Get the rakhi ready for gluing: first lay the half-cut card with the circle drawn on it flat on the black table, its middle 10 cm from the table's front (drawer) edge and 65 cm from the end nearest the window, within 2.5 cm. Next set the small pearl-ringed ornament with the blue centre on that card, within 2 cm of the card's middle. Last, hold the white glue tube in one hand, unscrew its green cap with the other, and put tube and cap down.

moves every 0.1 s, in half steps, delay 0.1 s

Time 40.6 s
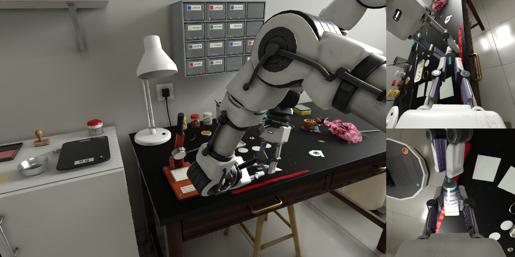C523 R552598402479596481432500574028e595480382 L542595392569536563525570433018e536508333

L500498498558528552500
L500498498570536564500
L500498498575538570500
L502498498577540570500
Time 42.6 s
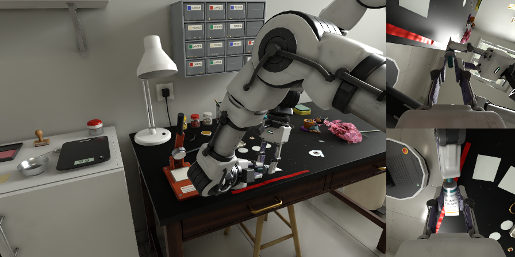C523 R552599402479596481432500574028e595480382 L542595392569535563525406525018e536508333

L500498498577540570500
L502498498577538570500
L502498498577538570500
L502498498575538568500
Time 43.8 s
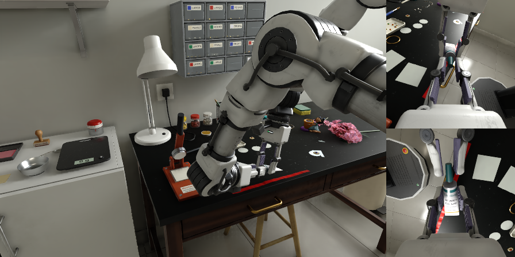C523 R552599402479596481432500574028e595480382 L542595392569535563570487430014e536508332

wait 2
L502500498500500500497
L502500498497498497497
L502498498481490484500
L500498498463480465500
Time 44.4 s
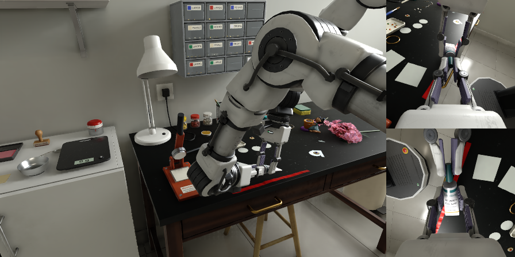C523 R552599402479596481432500574028e595480382 L542595392569535563571483432011e536508333

L500498498444472449500
L500500498432466438500
L502498498425462432500
L502498498423462430500
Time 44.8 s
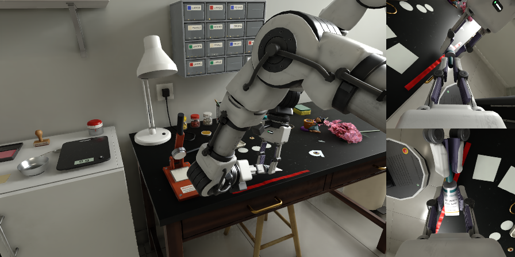C523 R552599402479596481432500574028e595480382 L542595392569535563566433465011e536508332

L502498498423462430500
L502498498423460430500
L502498498423460430500
L502498498423462430500
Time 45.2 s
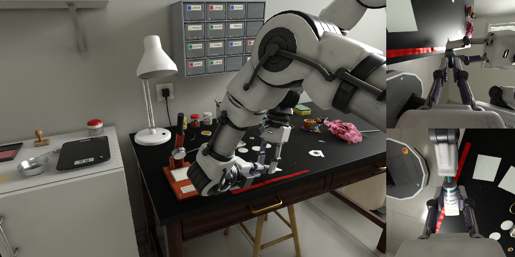C523 R552599402479596481432500574028e595480382 L542595392569536563524407526011e536508332

L502500498424462428500
L500500498423460430500
L500498498423460430500
L502498498423462430500
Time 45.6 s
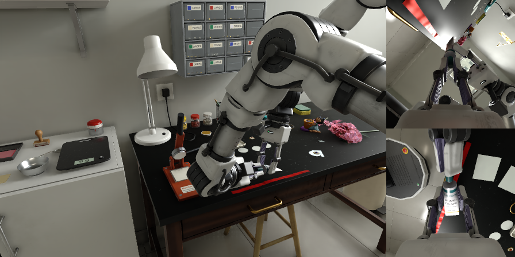C523 R552599402479596481432500574028e595480382 L542595392569535563467437571010e536508332

L502498498423462430500
L502498498423460430500
L502498498423460432497
L502498498423462430497
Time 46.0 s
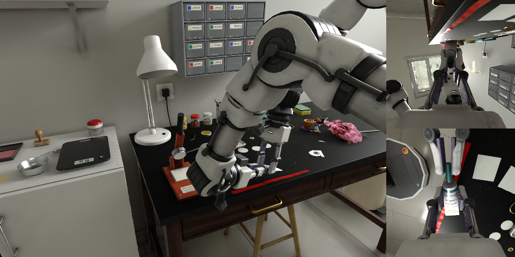C523 R552599402479596481432500574028e595480382 L542595392569535563431507572010e536508332

L502500498421462430500
L500500498423460430497
L502498498423460430500
L502498498423460430497
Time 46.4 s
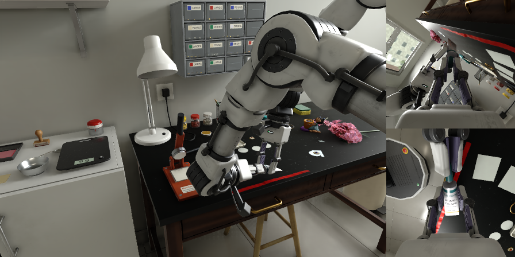C523 R552599402479596481432500574028e595480382 L542595392569535563437572529010e536508332

L502498498421462430497
L502498498421460430497
L502498498423460430497
L502498498425462432497
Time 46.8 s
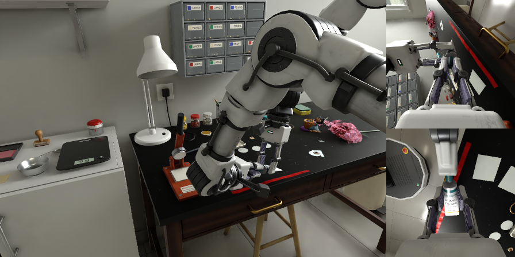C523 R552599402479596481432500574028e595480382 L542595392569535563482593468010e536508332

L502500498435468441497
L500500498449474454500
L500498498471486473500
L499496496490494490497
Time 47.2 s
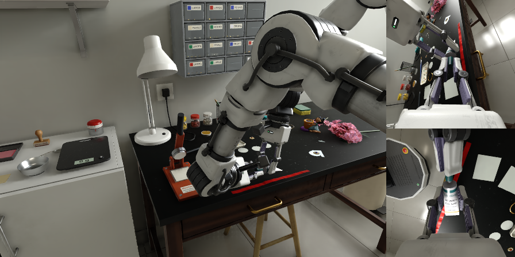C523 R552599402479596481432500574028e595480382 L542595392569535563526570433010e536508332

L499496496498500500497
L500498498500500502497
L502498498500500500497
hold
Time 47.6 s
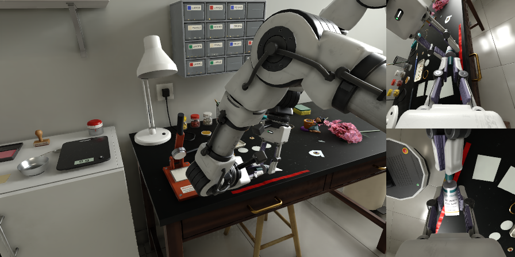C523 R552598402479596481432500574028e595480382 L541595392569536563527568432010e536508332

R502500498 L500498498502500500497
R509502504 L500498498502500500497
R516506510
R521510517
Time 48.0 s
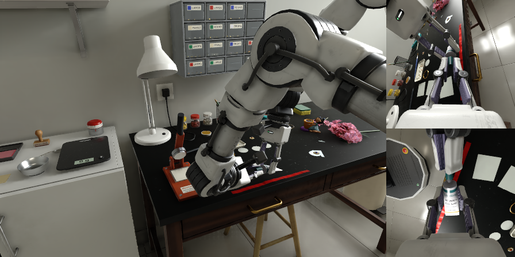C523 R553599403479596481432500574028e596480384 L541595392569535563528568432010e536508332

R522512519500502500500
R522510519500508498500
R522506519501518496500
R522502521499528494500
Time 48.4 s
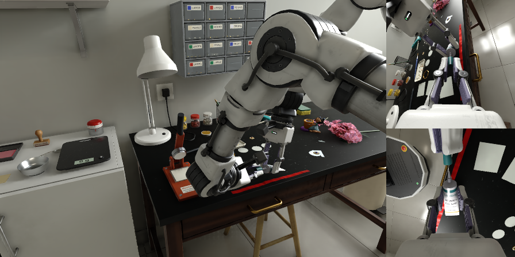C523 R558602407479596481435501576028e599480391 L541595392569535563528568432010e536508332

R522500523499534494500
R522500523499538494500
R522502523499538494500
R522502523500538492500
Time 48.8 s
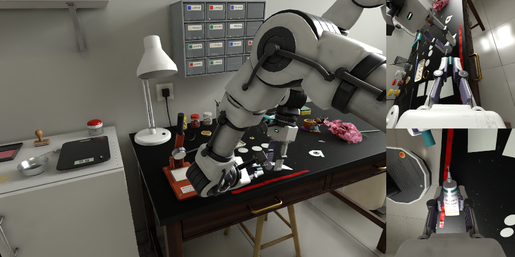C523 R562602412479597485456504590028e603480397 L541595392569535563528568432010e536508332

R522502521500538492500
R520500521499538494500
R520500521499538494500
R522500523499538494500
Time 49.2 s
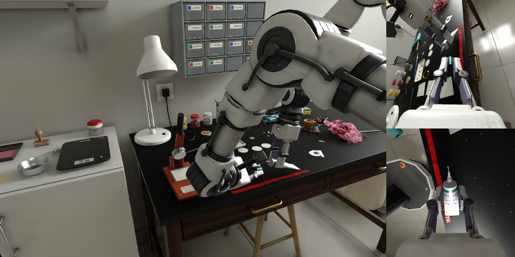C523 R566603418480597490483507598028e606479401 L541595392569535563528568432010e536508332

R522500523500538492500
R522500523500538492500
R520500521500538492500
R522500521499538494500
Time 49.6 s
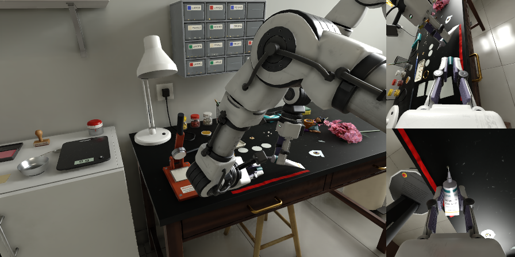C523 R571603423483598494511508599028e610479406 L541595392569535563528568432010e536508332

R522500523501538494500
R522502523499538494500
R520502521500540492500
R520500521500540492500
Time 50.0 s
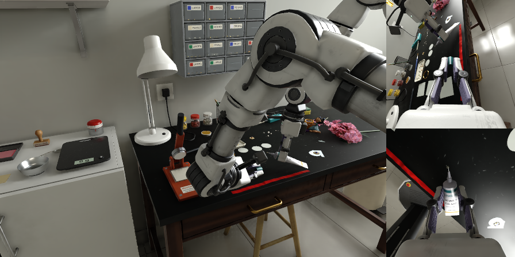C523 R575604428486599497537508592028e614480411 L542595392569535563528568432010e536508332

R520500523500538492500
R522500523499538494500
R524500522499538494500
R522500521499538494500
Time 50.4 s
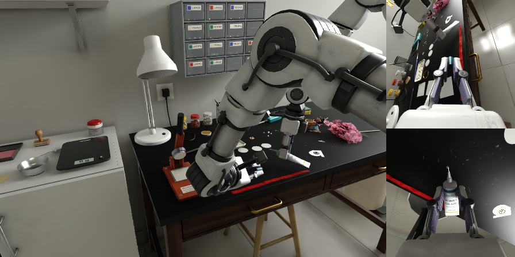C523 R579604433491600499562506578028e618481415 L541595392569535563528568432010e536508332

R522500521500540492500
R522500521500540492500
R520500523499538494500
R520504521499534494500
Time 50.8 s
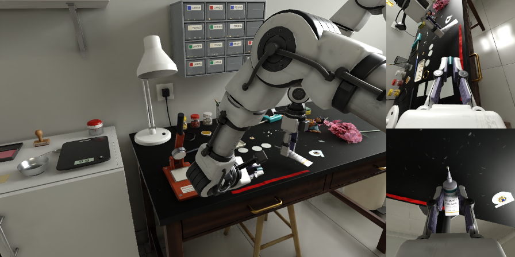C523 R584605438496600500581503558028e622482419 L541595392569535563528568432010e536508332

R517510516499530494500
R510520508501520496500
R506528501
R502526498
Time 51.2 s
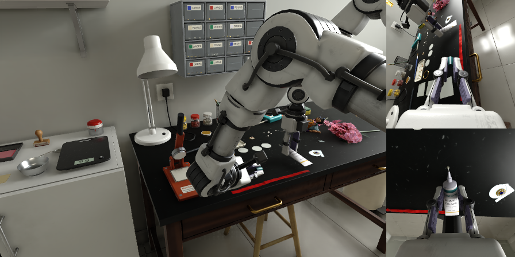C523 R587608442499600500591501542028e622486423 L542595392569535563528568432010e536508332

R500516498
hold
hold
hold
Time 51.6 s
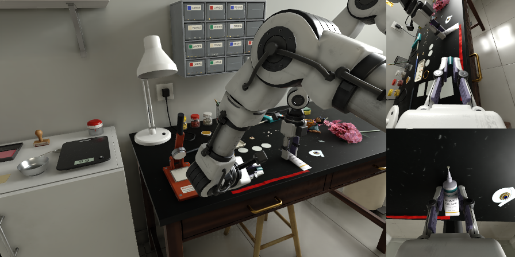C523 R587611442499600500591501543028e621487423 L542595392569535563528568432010e536508332

R501502496500500500514
hold
hold
hold
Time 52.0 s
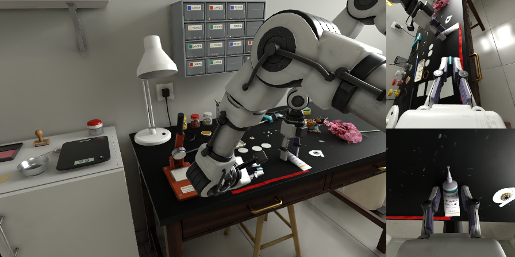C523 R586612442499600500591501542042e620488423 L541595392569535563528568432010e536508332

R502496498
hold
R500496498
R500486498
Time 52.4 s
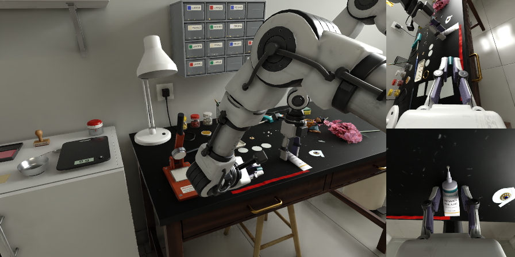C523 R587612442499600500591501543042e621488423 L542595392569535563528568432010e536508332

R500472498
R501458496
R497454493500496500486
R491466486502484502500
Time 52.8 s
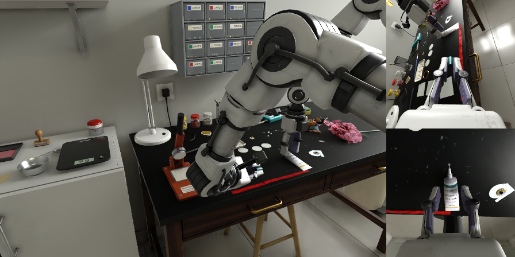C523 R586604441499600500590501543039e624483421 L542595392569535563528568432010e536508332

R484482478503470507500
R479492473502464509500
R478494471500462508500
R478496471500462508500
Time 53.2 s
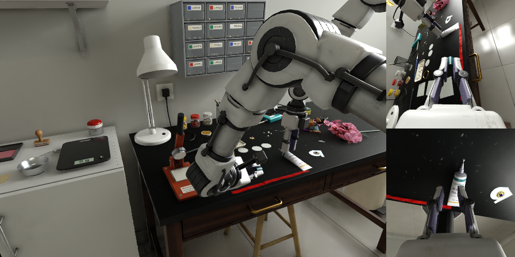C523 R582602436494600501577504564028e621480416 L541595392569535563528568432010e536508332

R479496473502462509500
R479496473502462509500
R480496471500462508500
R478494471500462508500
